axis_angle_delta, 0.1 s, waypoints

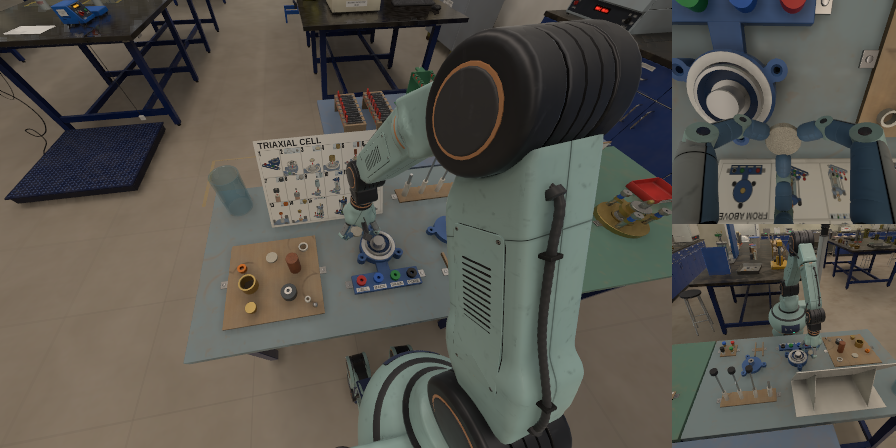R 420 70 69, 0 1 -100, 50 87 1, 33, tips 0 -26 132, 21 12 132, -21 11 132. Base. Camera 44 198 683, 56 -9 -82, -16 -99 0

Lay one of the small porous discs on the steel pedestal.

position: -2.5 -6.1 0.5; rotation: 0.71 0.70 0.11 0.2; gripper: 1.9; thumb: 0.0 0.4 -0.1; index: -0.5 -0.3 -0.2; middle: 0.5 -0.3 -0.3
base: 0.0 0.0 0.0
